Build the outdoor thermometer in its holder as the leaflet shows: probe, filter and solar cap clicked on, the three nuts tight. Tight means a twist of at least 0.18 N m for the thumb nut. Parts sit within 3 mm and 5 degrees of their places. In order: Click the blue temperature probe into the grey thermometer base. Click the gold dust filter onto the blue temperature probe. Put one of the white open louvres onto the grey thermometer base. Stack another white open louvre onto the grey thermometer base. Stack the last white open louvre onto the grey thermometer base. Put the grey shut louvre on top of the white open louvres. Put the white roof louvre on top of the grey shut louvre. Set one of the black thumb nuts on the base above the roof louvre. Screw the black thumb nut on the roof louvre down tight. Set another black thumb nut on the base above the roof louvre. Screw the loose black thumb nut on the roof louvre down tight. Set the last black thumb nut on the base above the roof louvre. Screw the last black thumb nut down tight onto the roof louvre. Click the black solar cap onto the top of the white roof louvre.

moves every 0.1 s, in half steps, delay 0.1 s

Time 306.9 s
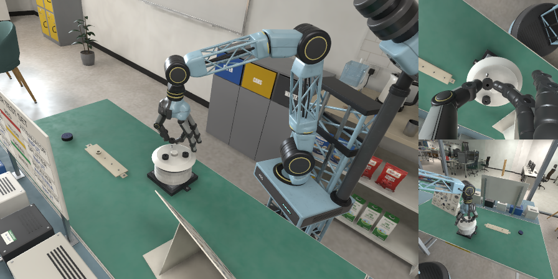C535 R484666483500600500597500477020t500476675i530599675m500519678r470595676e595567503

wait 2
R500500502
R500502504
R500504506
R501506508
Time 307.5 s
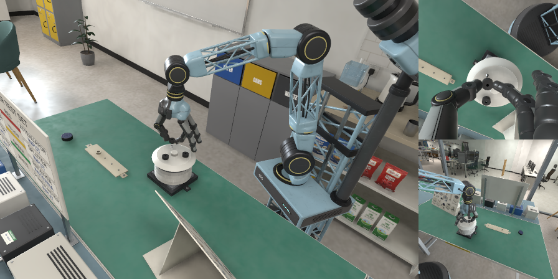C535 R484666484500600500597500477020t500476675i530599675m500519678r470595676e595567503

R500508506
R500508504
R500510502
R500510502
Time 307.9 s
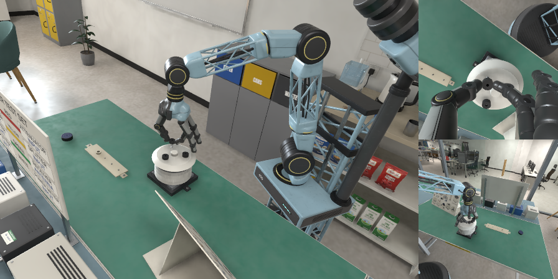C535 R485668485500600500597500477020t500476675i530599675m500519678r470595676e595567503

R498510500
R500508500
R500510500
R500510500
